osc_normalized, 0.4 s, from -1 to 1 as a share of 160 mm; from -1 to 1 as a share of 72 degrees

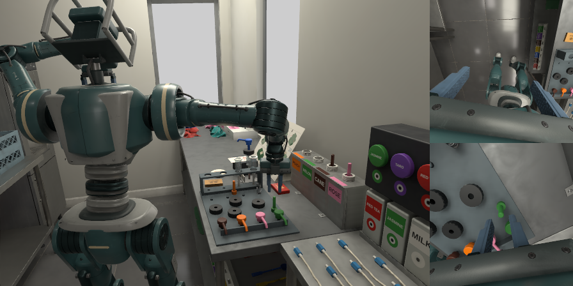R 189 -561 109, 0 0 -100, -9 -100 0, 29. L 322 144 487, 0 0 -100, 0 -100 0, 110. Base. Camera -817 -430 595, 96 9 -28, 8 -100 -5

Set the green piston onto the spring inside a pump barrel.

[0.012, 0.002, -0.181, 0.000, 0.000, 0.000, 0.48, 0.000, 0.000, 0.000, 0.000, 0.000, 0.000, -1.00, 0.000, 0.000, 0.000]
